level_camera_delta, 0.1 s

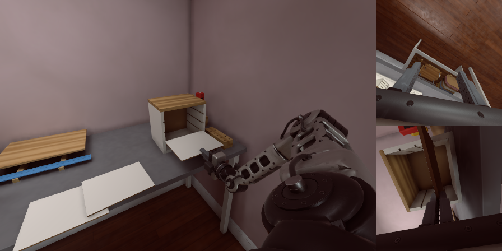R 65 415 598, -48 -1 87, 0 100 1, 4. L -735 284 -194, -13 99 11, -61 1 -79, 70. Base. Head -52 25. Camera 1241, 0 43 90, 100 0 0

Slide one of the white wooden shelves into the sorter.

R497498501500502501496 L500500500 B500500500
